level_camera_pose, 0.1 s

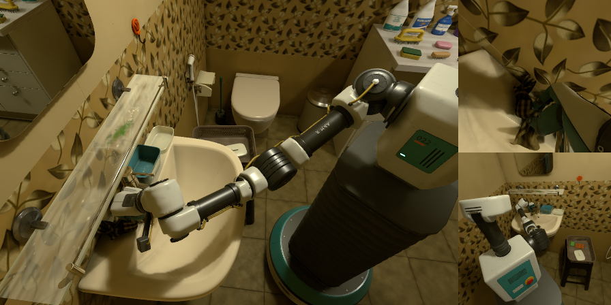R -258 659 298, -12 98 18, -98 -15 11, 0, tips 16 34 123, 23 46 124, 6 44 124, -10 42 58, -21 41 52. Base. Camera 1566, 2 77 63, 100 -3 0
R435665324488598518402485511000t500500500i500500500m500500500r500500500l500500500 B500500500

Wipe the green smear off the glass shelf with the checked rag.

R440657324479596518403477511000t503531486i494485492m498487492r499500499
